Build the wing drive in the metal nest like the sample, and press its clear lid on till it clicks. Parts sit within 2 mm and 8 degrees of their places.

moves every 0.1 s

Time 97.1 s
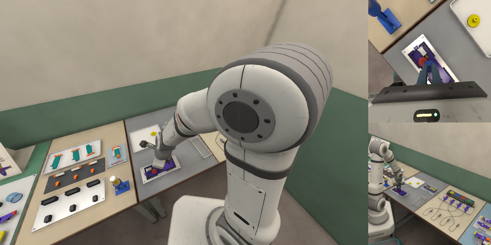C544 R467647322471596504515500599010e522516280

R500505500
R500505500
R500505500
R500505500
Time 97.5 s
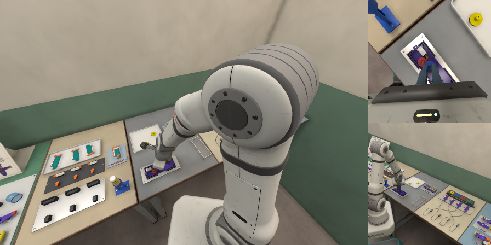C544 R467649322471596505515500599010e521517282

R500505500
hold
hold
hold
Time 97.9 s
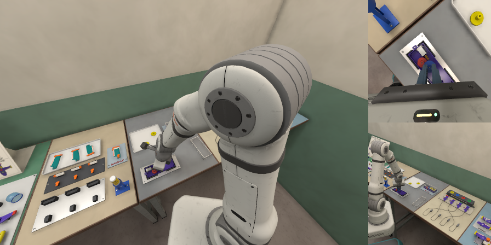C544 R467650322471595505515500599010e520517282

R500500500500499500510
R500499500500499500507
hold
hold
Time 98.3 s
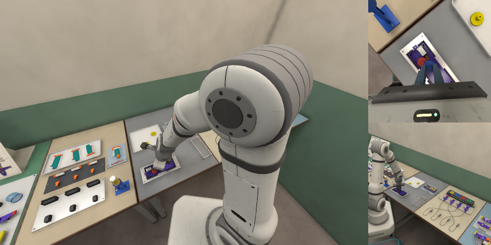C544 R467650322471595504514500599017e520517282

hold
R500495500
R500489501500501500500
R498481509500503500500
